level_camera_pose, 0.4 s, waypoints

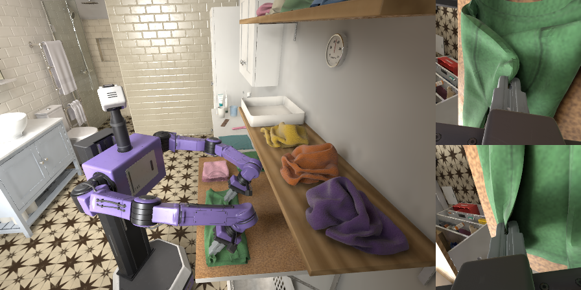R -45 759 563, -57 82 -4, 82 57 5, 3. L 21 752 844, -57 82 -3, 82 57 5, 3. Base. Camera 1647, -2 47 88, 100 3 0
R489690391443582496582557505003 L505688461443582497582557505003 B500500500

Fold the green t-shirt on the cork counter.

R488690391443582497582557505006 L503689461437578496577563505006
